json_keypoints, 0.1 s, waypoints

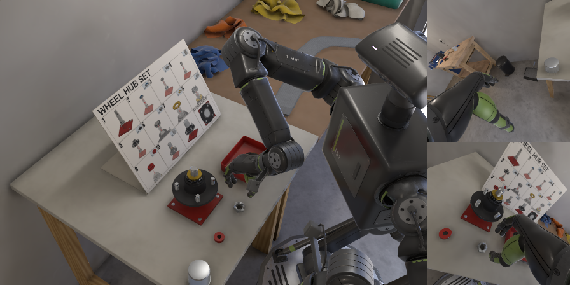R 354 -50 95, 1 -2 -100, 66 -75 2, 45, tips 15 17 124, 24 77 125, 6 77 125, -10 41 66, -21 39 59. L 400 362 224, 0 0 -100, -100 0 0, 96, tips 15 12 123, 21 -106 124, 4 -106 125, -13 -107 122, -28 -104 102. Base. Camera 539 612 989, -11 -68 -72, -99 16 0
{"right": {"points": [353.3, -48.2, 215.3, 332.5, -25.3, 94.8, 375.5, -74.7, 95.8], "thumb": [14.7, 16.8, 124.0], "index": [23.8, 77.3, 125.3], "middle": [6.3, 77.3, 125.2], "ring": [-9.8, 40.6, 66.4], "little": [-21.5, 39.2, 59.4]}, "left": {"points": [400.5, 362.1, 343.8, 342.2, 361.8, 223.9, 458.2, 361.9, 223.7], "thumb": [15.0, 12.0, 123.1], "index": [21.1, -105.6, 124.2], "middle": [4.0, -106.2, 125.3], "ring": [-12.6, -106.9, 121.5], "little": [-28.2, -104.4, 102.2]}, "base": [0.0, 0.0, 0.000]}

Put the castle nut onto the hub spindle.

{"right": {"points": [352.9, -47.9, 194.8, 331.2, -24.7, 74.5, 374.8, -74.1, 75.1], "thumb": [14.8, 16.4, 124.0], "index": [23.9, 77.3, 125.0], "middle": [6.2, 77.5, 125.2], "ring": [-9.8, 40.6, 66.6], "little": [-20.9, 39.5, 58.6]}, "left": {"points": [400.9, 362.2, 343.6, 342.7, 362.1, 223.7, 458.7, 362.1, 223.5]}, "base": [0.0, 0.2, 0.000]}
